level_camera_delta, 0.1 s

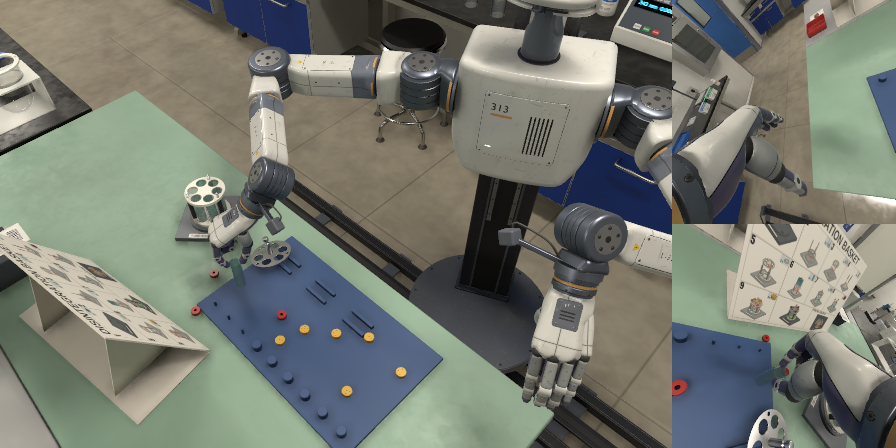R -270 909 731, -5 100 -1, -95 -5 -31, 10, tips 15 29 124, 15 63 125, 6 44 65, -9 41 57, -21 40 52. L 265 778 407, 0 100 0, 36 0 93, 96, tips 15 12 123, 21 -106 124, 4 -106 125, -13 -107 122, -28 -104 102. Base. Camera 1008, -4 74 67, 100 6 0

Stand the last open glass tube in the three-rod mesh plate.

R497465504500500500490t501513497i502488496m500500498r500500499l500501499 L500500500 B500500500
